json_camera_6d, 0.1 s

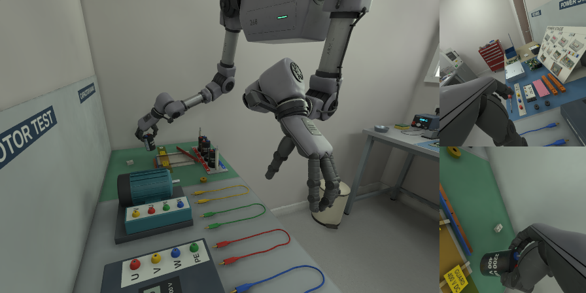R -375 -49 1076, -19 62 76, -83 32 -47, 43, tips 15 18 124, 23 76 125, 5 77 125, -12 42 56, -28 39 51. L 139 80 396, -18 94 27, -52 -33 79, 96, tips 15 12 123, 26 -105 124, 5 -106 125, -16 -106 122, -40 -102 103. Base. Camera 499, 2 -92 -39
{"right": {"position": [-0.375, -0.049, 1.076], "rotation": [0.531, 0.717, -0.452, -0.826, 0.317, -0.466], "gripper": 0.043, "thumb": [0.015, 0.018, 0.124], "index": [0.023, 0.076, 0.125], "middle": [0.005, 0.077, 0.125], "ring": [-0.012, 0.042, 0.056], "little": [-0.028, 0.039, 0.051]}, "left": {"position": [0.139, 0.080, 0.396], "rotation": [-0.833, -0.003, -0.553, -0.522, -0.330, 0.787], "gripper": 0.096, "thumb": [0.015, 0.012, 0.123], "index": [0.026, -0.105, 0.124], "middle": [0.005, -0.106, 0.125], "ring": [-0.016, -0.106, 0.122], "little": [-0.040, -0.102, 0.103]}, "base": [0.000, 0.000, 0.000]}

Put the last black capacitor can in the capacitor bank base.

{"right": {"position": [-0.348, -0.052, 1.068], "rotation": [0.641, 0.672, -0.371, -0.727, 0.377, -0.574], "gripper": 0.029, "thumb": [0.017, 0.048, 0.116], "index": [0.022, 0.060, 0.122], "middle": [0.005, 0.060, 0.120], "ring": [-0.012, 0.042, 0.056], "little": [-0.027, 0.040, 0.051]}, "left": {"position": [0.139, 0.080, 0.396], "rotation": [-0.833, -0.003, -0.553, -0.522, -0.330, 0.787], "gripper": 0.096, "thumb": [0.015, 0.012, 0.123], "index": [0.026, -0.105, 0.124], "middle": [0.005, -0.106, 0.125], "ring": [-0.016, -0.106, 0.122], "little": [-0.040, -0.102, 0.103]}, "base": [0.000, 0.000, 0.000]}
